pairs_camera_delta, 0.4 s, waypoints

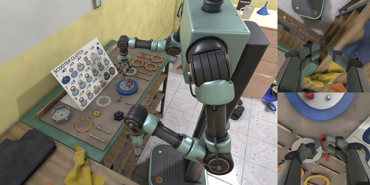R -107 -153 1384, -4 71 70, -97 13 -19, 13, tips 0 -16 145, 12 15 147, -12 15 146. L -7 250 852, 1 70 72, 7 71 -70, 17, tips 0 18 146, 12 -16 147, -12 -16 147. Base. Camera 940, -1 -70 -71

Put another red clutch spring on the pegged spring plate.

R: position x=+1 y=+19 z=+21 rotation rx=+0.4 ry=+1.9 rz=+1.9 grip=+1 thumb thumb_x=+0 thumb_y=+0 thumb_z=+0 index index_x=+0 index_y=+0 index_z=+0 middle middle_x=+0 middle_y=+0 middle_z=+0 | L: position x=+0 y=+0 z=+0 thumb thumb_x=+0 thumb_y=+1 thumb_z=+0 index index_x=+0 index_y=+0 index_z=+0 middle middle_x=+0 middle_y=+0 middle_z=+0 | base forward=+0 left=+0 turn_left=+0.0
